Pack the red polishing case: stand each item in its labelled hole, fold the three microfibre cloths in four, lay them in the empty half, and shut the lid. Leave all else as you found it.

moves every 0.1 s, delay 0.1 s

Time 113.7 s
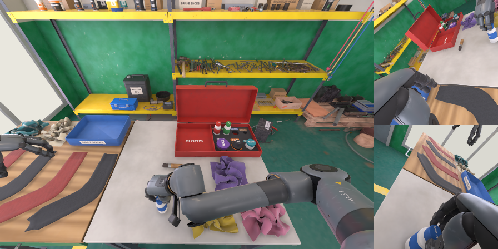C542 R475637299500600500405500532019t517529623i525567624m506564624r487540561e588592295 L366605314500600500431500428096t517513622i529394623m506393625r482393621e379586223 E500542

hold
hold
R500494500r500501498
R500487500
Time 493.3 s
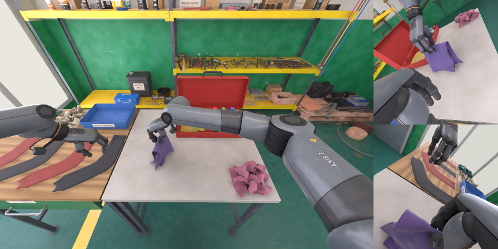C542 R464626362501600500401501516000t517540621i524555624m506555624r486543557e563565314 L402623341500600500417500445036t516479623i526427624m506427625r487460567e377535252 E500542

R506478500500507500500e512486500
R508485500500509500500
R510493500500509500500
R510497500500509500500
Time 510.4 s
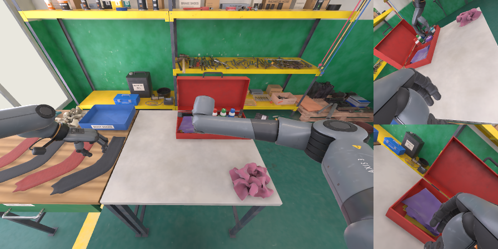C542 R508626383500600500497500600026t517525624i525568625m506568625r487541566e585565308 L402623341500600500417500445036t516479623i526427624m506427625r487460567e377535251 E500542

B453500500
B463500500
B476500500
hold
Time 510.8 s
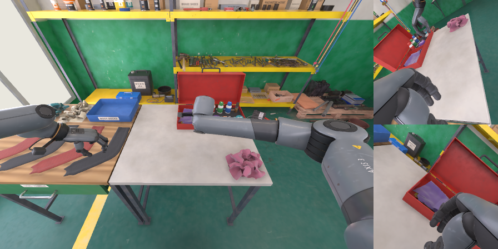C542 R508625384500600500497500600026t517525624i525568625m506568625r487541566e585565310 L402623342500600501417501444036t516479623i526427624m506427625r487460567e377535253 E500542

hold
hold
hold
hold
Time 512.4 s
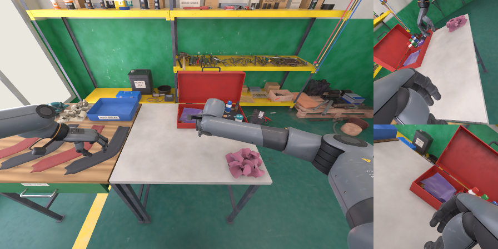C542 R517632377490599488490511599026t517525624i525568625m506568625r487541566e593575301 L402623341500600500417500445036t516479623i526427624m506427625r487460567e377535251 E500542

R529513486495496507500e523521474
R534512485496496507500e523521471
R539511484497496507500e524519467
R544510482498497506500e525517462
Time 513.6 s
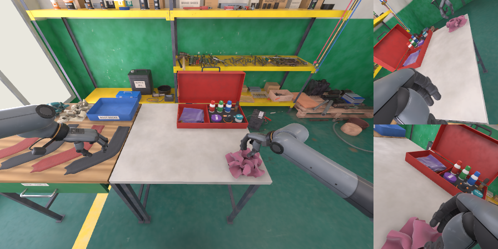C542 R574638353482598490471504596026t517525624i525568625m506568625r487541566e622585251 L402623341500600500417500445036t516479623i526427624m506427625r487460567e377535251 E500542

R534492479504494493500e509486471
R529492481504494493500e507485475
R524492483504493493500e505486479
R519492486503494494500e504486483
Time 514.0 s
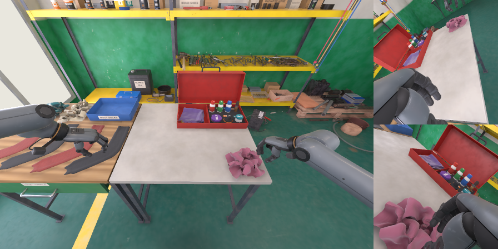C542 R588635345492600497462500592026t517525624i525568625m506568625r487541566e626579239 L402623341500600500417500445036t516479623i526427624m506427625r487460567e377535252 E500542

R514493488502495495500
R510495491501496495500
R507496494501496496500
R504497496
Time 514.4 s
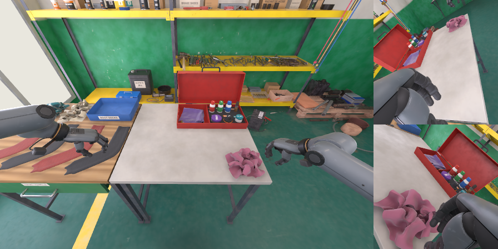C542 R593632341500600500455500589026t517525624i525568625m506568625r487541566e627575234 L402623341500600500417500445036t516479623i526427624m506427625r487460567e377535252 E500542

R502499498
hold
hold
L505500500
L512500500
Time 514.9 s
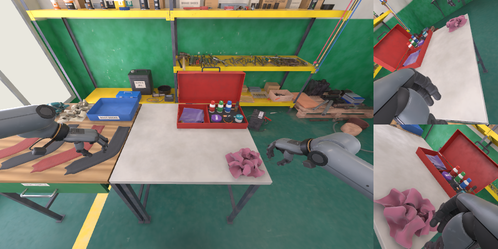C542 R594632341500600500455500589026t517525624i525568625m506568625r487541566e627574234 L402623341500600500417500444036t516479623i526427624m506427625r487460567e377535252 E500542

L522501499
L533501499500499500500
L541501499
L546502499
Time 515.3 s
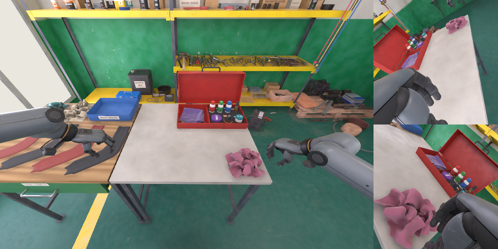C542 R594632341500600500455500589026t517525624i525568625m506568625r487541566e627574234 L414624342500600500417500444036t516479623i526427624m506427625r487460567e377535253 E500542

L548502499500499500500
L547502499
L548502499e506498518
L548502498500499500500
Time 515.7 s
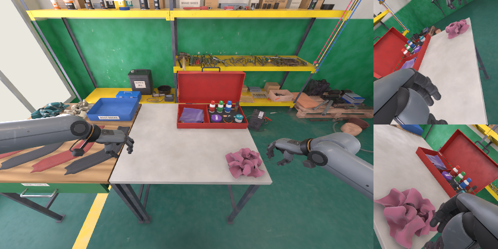C542 R594632341500600500455500589026t517525624i525568625m506568625r487541566e627574234 L435625342500600500418500443036t516479623i526427624m506427625r487460567e379535260 E500542

L548501499
L547502499
L547502499501499499500
L547502499501498499500
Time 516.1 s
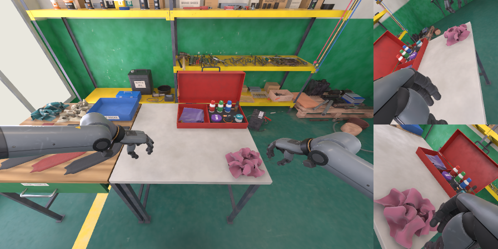C542 R594632341500600500455500589026t517525624i525568625m506568625r487541566e627574234 L456625342499600500418499442036t516479623i526427624m506427625r487460567e383536271 E500542

L547502499
L547503499500499500500
L547502499e520513530
L547502499e522514529
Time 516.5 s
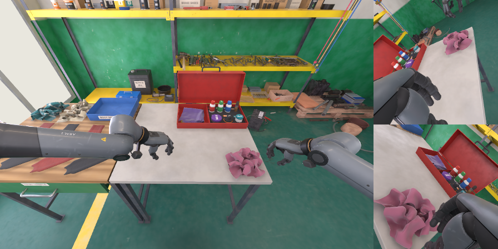C542 R594632341500600500455500589026t517525624i525568625m506568625r487541566e627574234 L478626341499600499419499441036t516479623i526427624m506427625r487460567e390541285 E500542

L547504498501499499500e524518528
L546507495e525519526
L545508493
L545510491500500500500
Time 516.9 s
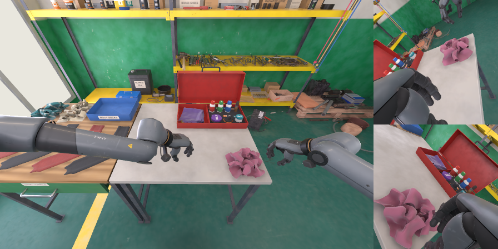C542 R594632341500600500455500589026t517525624i525568625m506568625r487541566e627574234 L499629340500600500420500440036t516479623i526427624m506427625r487460567e401549297 E500542

L545511491
L545511491
L545511490
L544511490e537517514
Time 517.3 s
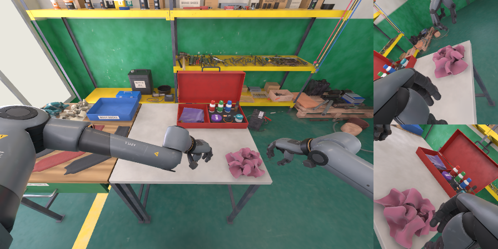C542 R594632341500600500455500589026t517525624i525568625m506568625r487541566e627574234 L522634336500600499420499440036t516479623i526427624m506427625r487460567e416559306 E500542

L540510491e536514511
L534508493e530513507
L524505495e522510504
L514503497e513505502
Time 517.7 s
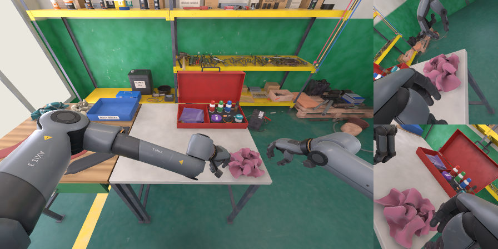C542 R593632341500600500455500589026t517525624i525568625m506568625r487541566e627574234 L537638333499600500420499440036t516479623i526427624m506427625r487460567e430564310 E500542

L506501499
hold
hold
hold
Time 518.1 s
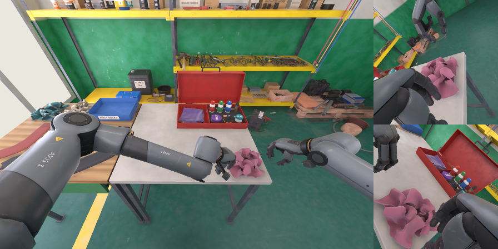C542 R594632341500600500455500589026t517525624i525568625m506568625r487541566e627574234 L539638333500600500420500440036t516479623i526427624m506427625r487460567e432564310 E500542

R501501499501500500500t500495500i501506500m500506500
R501504497503499501500t500493500i501507500m500507500
R501508494505499503500
R502511492508499504500
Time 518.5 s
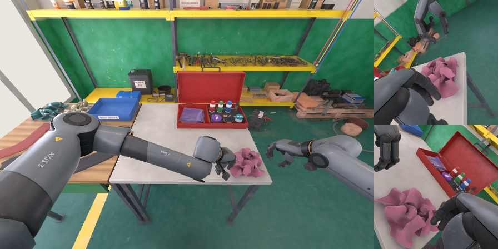C542 R594635339496600506454493589039t517519624i526574625m506575625r487541566e627576231 L539638333500600500420500440036t516479623i526427624m506427625r487460567e431564310 E500542

R503515490510498504500
R504517489510498505500
R504517488510498506500
R504517489511498505500
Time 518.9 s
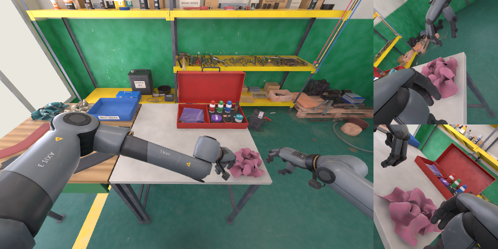C542 R595641336489598519453478585040t517518624i526575625m506575625r487541566e623582220 L539638333500600500420500440036t516479623i526427624m506427625r487460567e431564310 E500542

R504516490510499504500
R504513491509499504500
R502509494506499503500
R501506497503499502500
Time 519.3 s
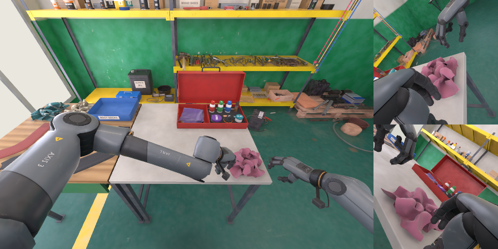C542 R597647333482593532454463581040t517518624i526575625m506575625r487541566e619587214 L539638333500600500420500440036t516479623i526427624m506427625r487460567e431564310 E500542

L500500500
hold
R500500499500500500500
hold
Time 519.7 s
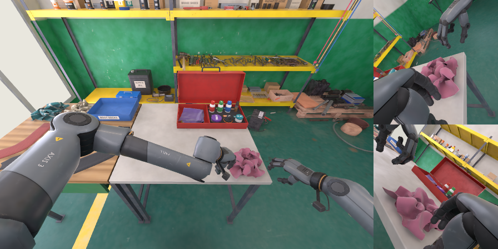C542 R597647332482593533454462580040t517518624i526575625m506575625r487541566e618588213 L539638333500600500420500440036t516479623i526427624m506427625r487460567e431564310 E500542

hold
L501500499501499500500
L501500499501497499500
L502501498502495498500
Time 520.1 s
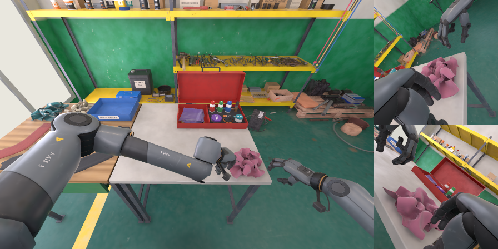C542 R597647332482593533454463580040t517518624i526575625m506575625r487541566e618588213 L539638333501600501422501438036t516479623i526427624m506427625r487460567e431566310 E500542

L503501497503493498500
L504501496504491497500
L505501496505490496500
L506502495505490496500
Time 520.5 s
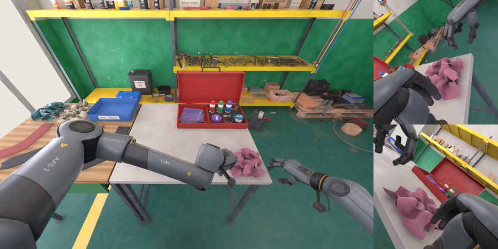C542 R597647332482593533454463580040t517518624i526575625m506575625r487541566e618588213 L541639332505600507430508429036t516479623i526427624m506427625r487460567e432572309 E500542

L505502495504490496500
L505502496504490496500
L506501496505490496500
L505501495505490497500e510512497
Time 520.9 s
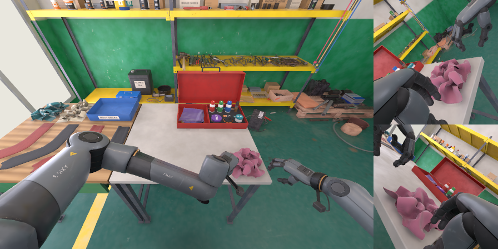C542 R597647332482593533454463580040t517518624i526575625m506575625r487541566e618588213 L544639330509598515442517420036t516479623i526427624m506427625r487460567e435580307 E500542

L505502495504490497500e511511497
L506502496504490496500e511513496
L505502496505490496500
L505502495505490496500
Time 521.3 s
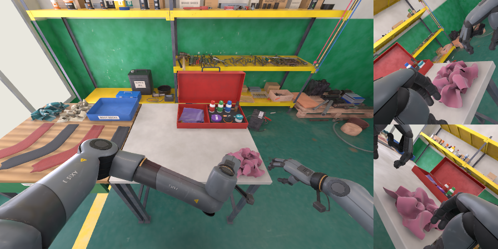C542 R597647332482593533454463580040t517518624i526575625m506575625r487541566e618588213 L547640328512596524458527413036t516479623i526427624m506427625r487460567e440585305 E500542

L506502495504490496500
L506503496504490497500
L506503498505490497500
L506504499505490496500
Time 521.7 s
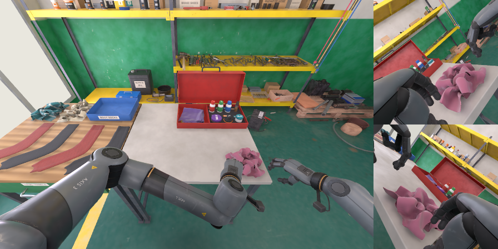C542 R597647332482593533454463580040t517518624i526575625m506575625r487541566e618588213 L549641327513594531472533410036t516479623i526427624m506427625r487460567e446591302 E500542

L507505499505490496500e518509493
L507506500504490497500e519508493
L507505501504490497500e519509492
L507505500505490496500e519510490
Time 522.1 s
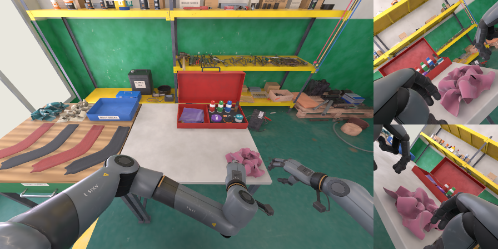C542 R597647332482593533454463580040t517518624i526575625m506575625r487541566e618588213 L552643328512591539488541409036t516479623i526427624m506427625r487460567e454595299 E500542

L508506500505490496500e519510489
L508506500504490496500e520509488
L507506501504490496500e519508488
L506505501504491497500e518506489
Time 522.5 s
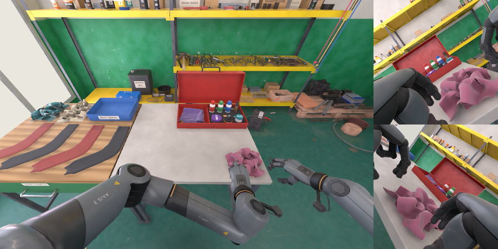C542 R597647332482593533453463580040t517518624i526575625m506575625r487541566e618588213 L555646328511587547505547412036t516479623i526427624m506427625r487460567e463600294 E500542

L505504501503492497500
L504503500502494498500
L502502500502497499500
hold
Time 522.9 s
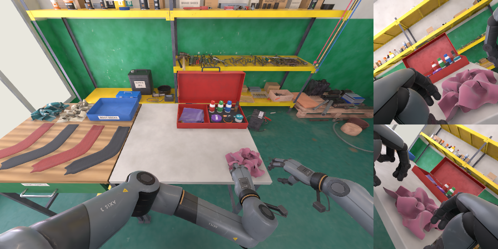C542 R597647332482593533454463580040t517518624i526575625m506575625r487541566e618588213 L557647329509585552515550415036t516479623i526427624m506427625r487460567e468601291 E500542

L500500500
L500500500500500500500
hold
Lt500499500i500501500m500501500
L500501500t501496499m500502499
L501503502t500499500m500501500
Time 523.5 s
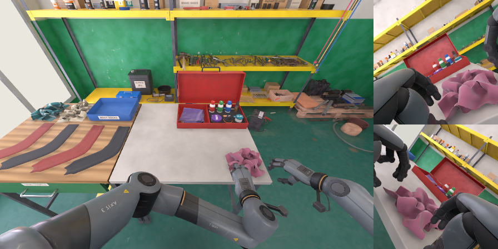C542 R597647332482593533454463580040t517518624i526575625m506575625r487541566e618588213 L557647329509585552515550415034t517478623i526428624m506428624r487460567e468601291 E500542

L501506504t500497500m500501500
L501509505t501493499i500503500m500503499r500500497
L501511506t501488497i500505499m500506498
L501511507499500500500t500503501i500500501m500499501r500500501
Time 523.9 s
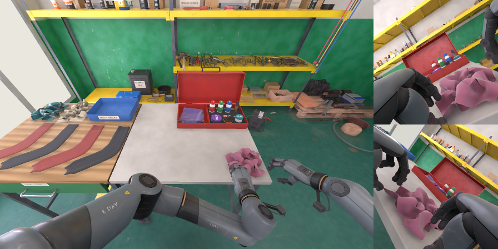C542 R597647332482593533454463580040t517518624i526575625m506575625r487541566e618588213 L558651331509585552515550415023t517471622i526431624m506431623r487460565e469602290 E500542

L501511507i500498501
L501510506r500500502
L501507504m500499500
L501504502t500501500
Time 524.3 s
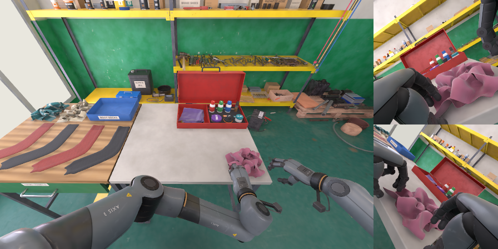C542 R597647332482593533454463580040t517518624i526575625m506575625r487541566e618588213 L558655334508586551515550414033t517478624i526429625m506429625r487460567e470603288 E500542

hold
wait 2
Lt500494500i499506500m500505500
hold
L500500501t500499500i499506500m500505500
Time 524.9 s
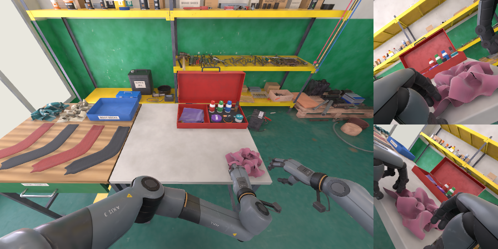C542 R597647332482593533454463580040t517518624i526575625m506575625r487541566e618588213 L558656334509586551515550414027t517476624i525433625m506432625r487460567e470603288 E500542

Li499506500m500505500
Li499506500m500505500
Li499507500m500505500
Li499507500m500505500
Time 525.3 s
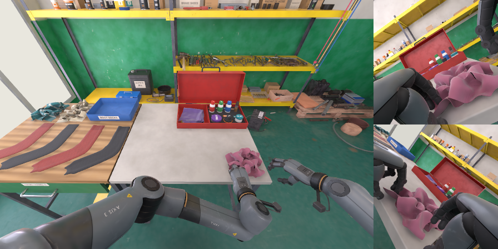C542 R597647332482593533454463580040t517518624i526575625m506575625r487541566e618588213 L559656334509586551515550414022t516477624i525439625m506437625r487460567e471603288 E500542

Li499507500m500505500
Li499507500m500505500
Li499508499m500506500
Lm500506500
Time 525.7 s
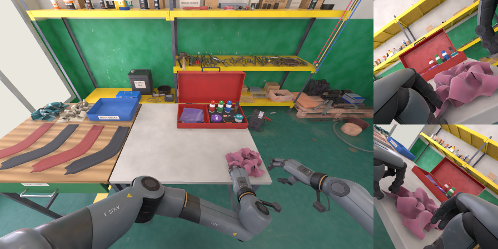C542 R597647332482593533454463580040t517518624i526575625m506575625r487541566e618588213 L558656334509586551515550414014t517477624i524449625m506444625r487460567e471603288 E500542

Lm500506500
Lm500506500
Lt501489498i500502499m500503498
Lt501488498m500502498r500500498
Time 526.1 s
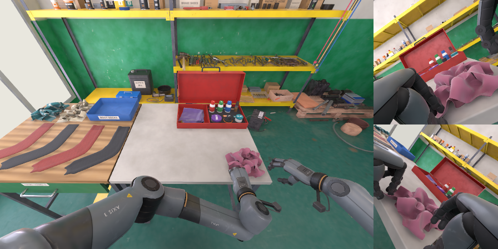C542 R597647332482593533454463580040t517518624i526575625m506575625r487541566e618588213 L558656334509586551515550414007t517477624i523455623m506452625r487460567e471603288 E500542

Lt501488498
L500499502r500500498
R499500501 Lm500501500
L500500502t501491498i500499500r500499499
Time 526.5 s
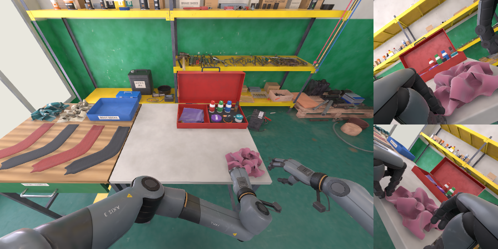C542 R597647332482593533454463580040t517518624i526575625m506575625r487541566e618588213 L558656334508586551515550414000t516471623i523457622m506452623r487460565e471603288 E500542

Lt501491498m500502499r500499499
L501500500t501490498i500501500m500502499r500500498
Lt502489498m500503499
L500500501t502488497i500502499r500500499
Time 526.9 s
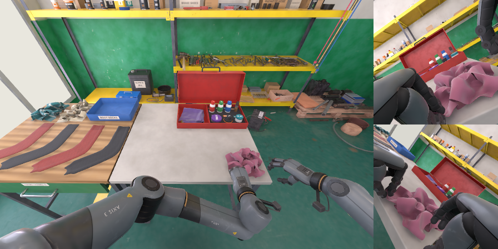C542 R596647332482593533454463580040t517518624i526575625m506575625r487541566e618588213 L559656335508585551515550415000t516469623i523455623m506454623r487459563e471603288 E500542

Lt502488497i500504498m500503499
Lt502487496i500505498m500504498r500499499
L500500500t502487496i499506498
Lt502486496i499507497m500504498
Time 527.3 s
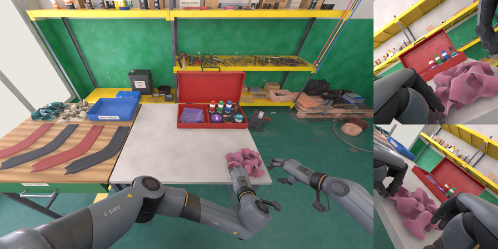C542 R597647332482593533454463580040t517518624i526575625m506575625r487541566e618588213 L559656335508585551515550414000t516467623i523454623m506455623r487459562e471602288 E500542

Lt503485495i499507497m500505497r500500499
Lt503483494i499507497
Lt503482494i499508497m500506497
Lr500500499
Lt503481493i499509496m500507496
Lt503480493m500507496
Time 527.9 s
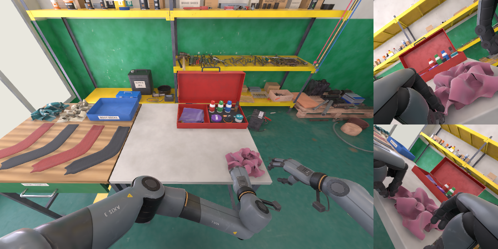C542 R597647332482593533454463580040t517518624i526575625m506575625r487541566e618588213 L559656335509585551515550414000t516466623i523454623m506456623r487459560e471602288 E500542

Lt503479492i499511495m500508495r500500499
Lt504478491
Lt504477491i499511495m500508495
Lt504476490i499512494m500509494
Lt504475490r500499499
Rt500505500i500495500m500495500 Lt504474489i499513494m500510494
R500500500499500500500t500510499i500495499m500496499r500500499 L499500500500502500500
R499500501498500499500t500502500i500498500m500498500r500499500 L497499500499504501500t505473488i499515493
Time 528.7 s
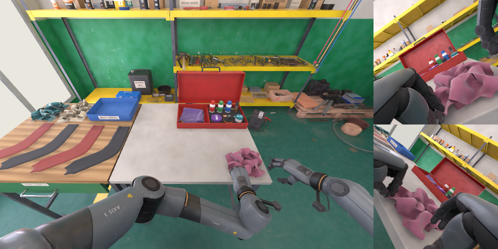C542 R597647332482593532454463580032t517523623i526571625m506572624r487541566e618588213 L559656335509586551514550414000t516465623i523454623m506457623r487458558e470602289 E500542

R498499502497499498500t500505499i500497499m500497499 L495498500497506502500t505472488m500511493r500500499e488494512
R497499503497499498500t501513497i499492499m500492498r500500498e507491508 L494498500496509503500t505471487i499515493
R497500503496499497500t500501500i500499500m500499500r500501500 L493498500496510504500t505470486m500511492
R497500503495499497500t500495501m500502501r500500501 L493497500495511504500t505469485i499515492
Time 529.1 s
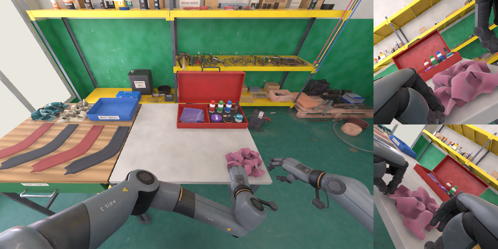C542 R596647333484595528452468581018t517531622i525566624m506566623r487540565e621584216 L557655335511588546503546411000t516465623i523455623m506457623r487458558e463600294 E500542

R496500503495499497500i500504501 L493496500495511504500t505468485i499516492m500512492r500500499
R496499503495499497500 L493497500495511503500m500512492
R497499503495499497500 L493498501495511503500t506469485
R497500503496499498500 L493497501495511504500
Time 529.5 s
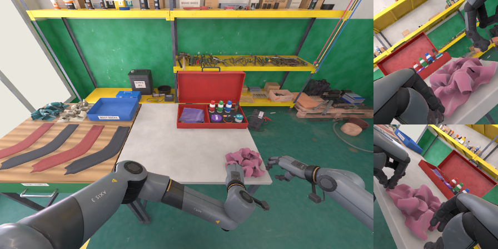C542 R594647334489597519449478583029t517524623i526570625m506570624r487540567e623582221 L553654334513592536483538409000t515463622i523455623m506457622r486458557e454596299 E500542

R497500503496499498500 L493497500495511504500r500499500
R497500503495499497500 L493497500495511504500
R497499504495499497500 L493498500495511504500e485485510
R497500503495499497500 L493498501495511504500
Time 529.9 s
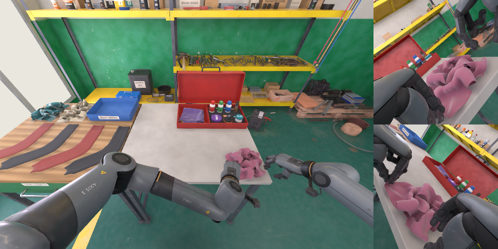C542 R593647335492599513447485583029t517524623i526570625m506570624r487540567e625580226 L551653334513595528468531411000t515463622i523455623m506457623r486457557e447590303 E500542

R497500503495499497500 L493498501495511504500
R497500503496498497500 L494497500495511503500
R497500503496498497500 L494497500495511503500
R497500503496499497500 L494497501496510504500
